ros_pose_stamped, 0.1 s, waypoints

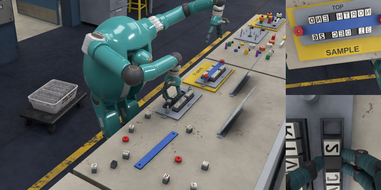R 362 26 45, 0 0 -100, -97 -25 0, 21, tips 0 -20 145, 12 18 146, -12 18 147. L 276 517 248, 1 0 -100, 3 -100 0, 126, tips 0 75 145, 12 -74 147, -12 -74 147. Base. Camera 1284 -1199 954, -58 63 -51, 72 70 4
right_pose: {position: {x: 0.3624, y: 0.0264, z: 0.0449}, orientation: {x: 0.791, y: -0.611, z: 0.000, w: 0.002}}
right_gripper: {position: 0.0212}
right_thumb: {thumb_x: 0.0000, thumb_y: -0.0203, thumb_z: 0.1453}
right_index: {index_x: 0.0115, index_y: 0.0183, index_z: 0.1462}
right_middle: {middle_x: -0.0115, middle_y: 0.0176, middle_z: 0.1468}
left_pose: {position: {x: 0.2759, y: 0.5167, z: 0.2480}, orientation: {x: 1.000, y: 0.013, z: 0.003, w: 0.000}}
left_gripper: {position: 0.1261}
left_thumb: {thumb_x: 0.0000, thumb_y: 0.0751, thumb_z: 0.1454}
left_index: {index_x: 0.0115, index_y: -0.0741, index_z: 0.1465}
left_middle: {middle_x: -0.0115, middle_y: -0.0741, middle_z: 0.1465}
base: {forward: 0.0000, left: 0.0000, turn_left: 0.000}

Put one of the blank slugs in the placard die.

right_pose: {position: {x: 0.3624, y: 0.0264, z: 0.0424}, orientation: {x: 0.791, y: -0.611, z: 0.002, w: 0.005}}
right_gripper: {position: 0.0066}
right_thumb: {thumb_x: 0.0000, thumb_y: -0.0103, thumb_z: 0.1420}
right_index: {index_x: 0.0115, index_y: 0.0130, index_z: 0.1443}
right_middle: {middle_x: -0.0115, middle_y: 0.0101, middle_z: 0.1444}
left_pose: {position: {x: 0.2760, y: 0.5168, z: 0.2479}, orientation: {x: 1.000, y: 0.013, z: 0.003, w: 0.000}}
base: {forward: 0.0000, left: 0.0006, turn_left: -0.001}
